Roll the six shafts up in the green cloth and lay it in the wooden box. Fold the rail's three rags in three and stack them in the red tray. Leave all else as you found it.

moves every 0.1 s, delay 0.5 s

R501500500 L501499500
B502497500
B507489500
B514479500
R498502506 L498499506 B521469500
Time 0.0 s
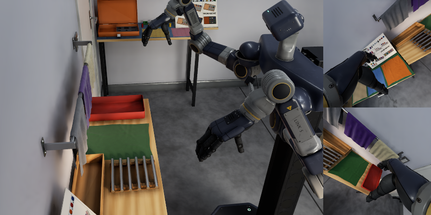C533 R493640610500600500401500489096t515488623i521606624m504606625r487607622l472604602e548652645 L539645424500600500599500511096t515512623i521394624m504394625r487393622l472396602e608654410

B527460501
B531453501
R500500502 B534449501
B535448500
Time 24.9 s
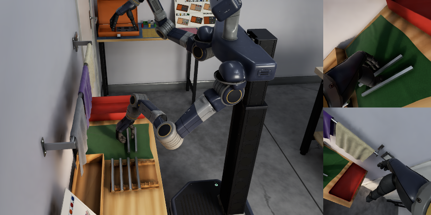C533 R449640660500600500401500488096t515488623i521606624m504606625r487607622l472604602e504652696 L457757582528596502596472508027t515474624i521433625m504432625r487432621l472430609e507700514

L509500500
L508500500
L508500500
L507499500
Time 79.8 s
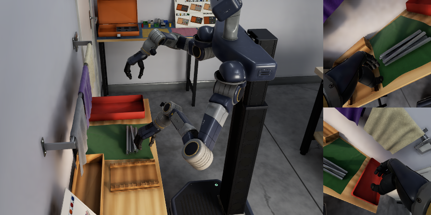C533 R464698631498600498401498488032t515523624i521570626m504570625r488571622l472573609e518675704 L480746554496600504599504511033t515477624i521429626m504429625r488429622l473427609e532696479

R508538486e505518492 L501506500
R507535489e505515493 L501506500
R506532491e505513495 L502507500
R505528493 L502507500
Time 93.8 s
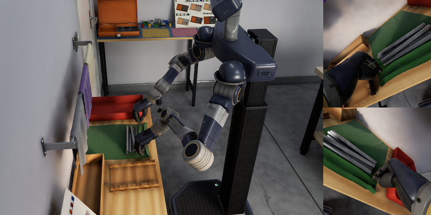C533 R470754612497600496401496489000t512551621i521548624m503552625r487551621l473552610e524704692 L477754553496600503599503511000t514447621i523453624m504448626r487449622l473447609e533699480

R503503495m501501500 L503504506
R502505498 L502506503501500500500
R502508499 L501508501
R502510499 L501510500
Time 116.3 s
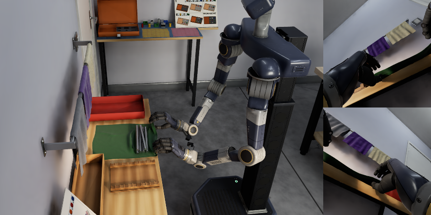C533 R487756609404521480479402497021t515529624i521565625m504565625r487564621l473566609e581730673 L492756560402522497521598502021t515471624i521436625m504435625r487436622l472435609e599730519

R498498499501500483500e505497506 L497498500501500484500t499504501i500498500m500500501r500498500l500498500
R497498500502500483500e502497505 L497498499502500484500l500496500
R497498500502500483500e500498503 L497498499502500483500e505500501
R497499501502500483500e498500501 L497499499501500483500i500499501
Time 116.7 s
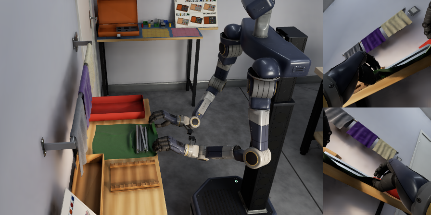C533 R486756609412543481457410495013t515534624i521563625m504563625r487562621l473564609e585728679 L492756559410543498543590505012t516464623i521439625m504437625r487438622l472437609e603727512

R497499500502500484500 L497499500501500483500m500500499
R497499499501500484500 L497499499502500484500
R498499499501500485500 L498499500502500485500
R498500500502500486500 L498500500501500486500
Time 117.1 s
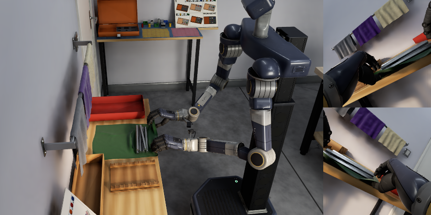C533 R485756609426565483435424493018t515530624i521564625m504563626r487564621l472566609e586727681 L491756559423564500564577508017t515468624i521437625m504437626r487437622l472435609e606727512

R498501500502500487500e492502492 L498500500501500487500
R499501500501500489500 L498500500501500489500e490502506
R500500500501500491500 L500500500501500491500e493503509
R500500500501500494500 L501500501500500494500
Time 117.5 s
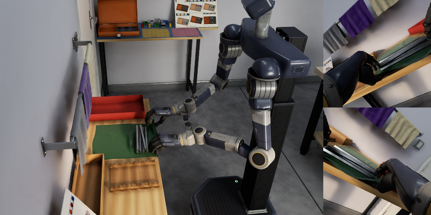C533 R484757608444581485419442491018t515530624i521564625m504563626r487564621l472566609e584728679 L490757559441581502581558510018t515470624i521436626m504437625r487436622l472434609e605729515

R501499500500500497500 L501500500500500496500
R501500500500500498500
hold
hold
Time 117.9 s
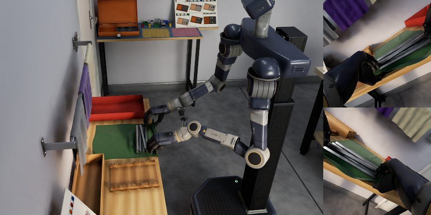C533 R484757608459590487410458490018t515530624i521564625m504563626r487564621l472566609e580728677 L489757559457590504590542511018t515470624i521436626m504437625r487436622l472434609e601730518

hold
R501499501500500500500t500505500i500495500m500495500r500496500l500496500 L501500500500500499500t500496500i500505499m500504500r500505500l500504500
R501500500500500499500t500506500m500494500r500495500l500495500 L501501500500500498500i500506499l500505500
R502501500500500498500t500506500i500494500m500494500r500495500l500495500 L502501500500500498500t500496500i500505500m500504500r500506500l500505500
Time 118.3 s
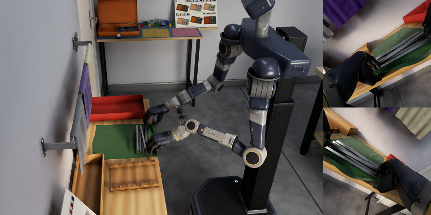C533 R484758608464593487408463489018t515530624i521564625m504563626r487564621l472566609e579728677 L490757559462592505592537511018t515470624i521436626m504437625r487436622l472434609e600730518

R502501500500500498500t500505500i500494500m500494500r500495500l500495500 L502500501500500498500t500496500i500504500m500505500r500506500l500505500
Rt500505500i500494500m500494500r500495500l500495500 Lt500496500i500504500r500506500l500505500
Rt500505500i500494500m500494500r500495500l500495500 L501500500t500496500i500505500m500505500r500506500l501505500
Rt500505500i500494499m500494499r500495500l500495500 Lt500496500i500504500m500505500r500506500l501505500
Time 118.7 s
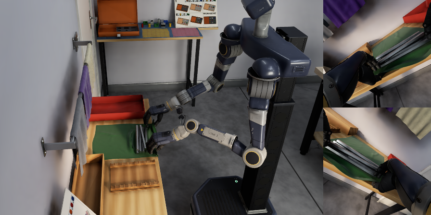C533 R484758608465593487407464489011t515534625i521560626m504560626r487560622l472562609e578728677 L490758559463593504593536511012t515467624i521440625m504439625r487440622l472438609e599730518

Rt500506500i500493499m500494500r500495500l500495500 Lt500496500i500505500m500505500r500506500l500505500
Rt500507499m500495499r500495500l500495500 Lt500496500i500505500m500505500l500505500
Rt501506499i500497499m500498499r500496500l501496500 Lt500494500i500506499m500505500l500504500
Rt502512496i499494498m500496498 Lt500493499
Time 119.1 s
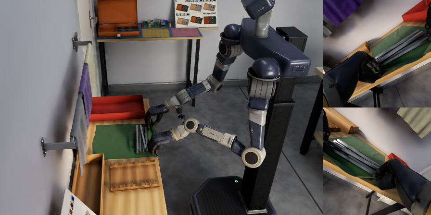C533 R484758608467593487407465489000t515540625i521553626m504552626r487554622l472556609e578728677 L490758560465594504593534511002t515462624i521445625m504445625r487447622l472444609e599730518

Rt502519493i499491496m500494496 Lt501494498m500502499
Rt503522491i498489495m501493496 Lt501487496i499509497m500504498
Lt502481493i498512496m501506497
Lt502479492i498513495m501506497
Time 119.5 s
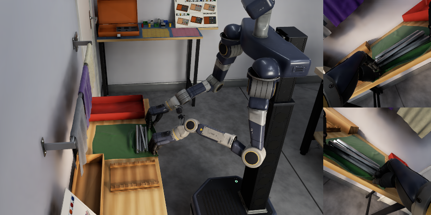C533 R484758608467593487407465489000t514539626i522550626m504549627r487548622l472550609e578728677 L490758560465594504593534511000t515461625i521449626m504450626r487453622l472450609e599730518

hold
hold
hold
Lt503480492
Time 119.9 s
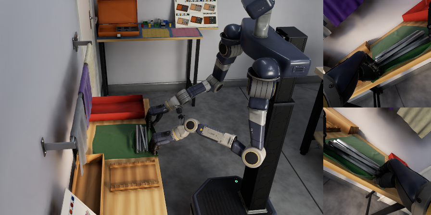C533 R484758608467593487407465489000t514542625i521551626m504549626r487547622l473549609e578728677 L490758560465594504593534511000t515460625i522449626m504451626r487453622l472451609e599730518

hold
hold
hold
R500497500500500499500t503524491i500486495m500493497 L500496500t504477490i498513494m500507496
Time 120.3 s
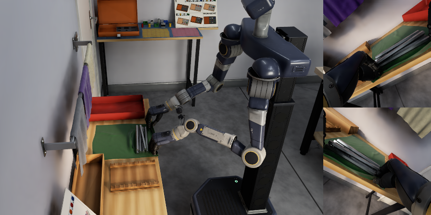C533 R484758608467593487407465489000t514542625i520551626m504549626r487547622l473549609e578728677 L490758560465594505593534511000t514459625i522451625m504451626r487453622l472451609e599730518

R499493500t504528488i499484493m500492496 L499493500500500499500t504473488i497515494m500508496
R497489500500500498500i498483493 L497489499500500498500t504472487
R496487500501500497500t503528487m502491495 L495487499501500498500
R495487500501500497500i494485494 L495487499501500497500
R494488500500500498500 L495487499500500497500
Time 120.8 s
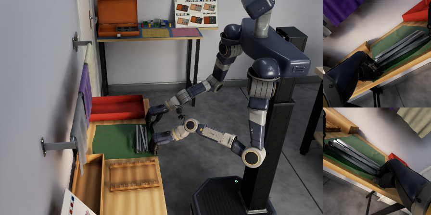C533 R484758608467594487407466489000t514542625i520551626m504549626r487547622l473549609e578728677 L490758560465594505593534511000t513459625i522451625m504451626r487453622l472451609e599730518

R494489499500500497500 L494489499500500497500
R493490500500500497500i498484493 L493491499500500497500
R492492500500500497500 L492492499500500497500
R491493499501500496500 L491492499500500497500
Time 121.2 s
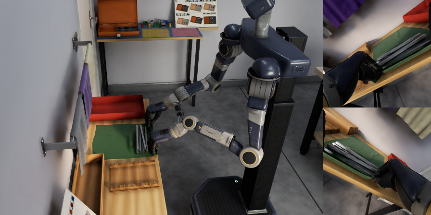C533 R483753608471595488406469489000t514544625i522550626m504549626r487547622l473549609e572727677 L488754559468595505594531511000t514458624i525453625m503451626r487453622l472451609e593729516

R491493499501500496500 L491493499501500496500
R491492499500500496500 L491493499501500496500
R491493499500500497500 L491493499500500497500
R493494500500500497500 L493494500500500497500
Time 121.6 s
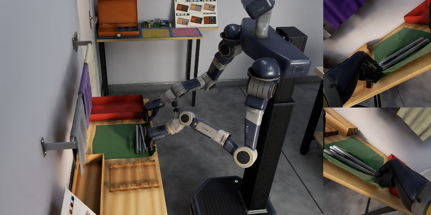C533 R479749608475596488404473489000t514543625i521551626m505550627r487547622l473549609e565724678 L485749559473596506596526511000t514458624i525453625m503451626r487453622l472451609e585726513

R495496500500500498500 L495496500
R497497500 L497497500500500499500
hold
R501499500500500500500
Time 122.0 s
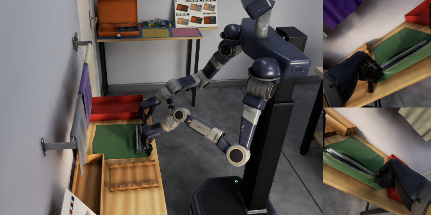C533 R476747607480597489403479489000t514543625i520551626m505550627r487547622l473549609e558721678 L481747558478597506597521511000t514458624i525453625m503451626r487453622l472451609e579723511

hold
hold
hold
hold
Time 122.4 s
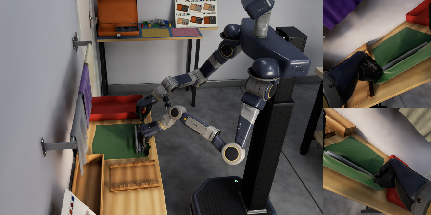C533 R473745607483598489402482489000t514543625i520551626m505550627r487547622l473549609e554719677 L479745558481598507598518511000t514457624i525453625m503451626r487453622l472451609e574720510

hold
hold
hold
hold
hold
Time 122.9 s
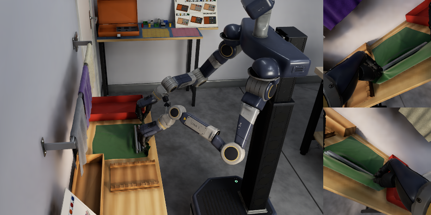C533 R473745607483598489402482489000t514543625i520551626m505550627r487547622l473549609e553719677 L479745558481598507598518511000t514457624i525453625m503451626r487453622l472451609e574720510

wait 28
R498500500500500498500 L498499499500500499500
R494500500501500497500 L494500499500500497500
R490501499501500496500 L490501499501500496500
R487502499500500495500 L487502498501500495500
R486502499500500495500 L486502498500500495500
R487501499501500495500 L487502499500500495500
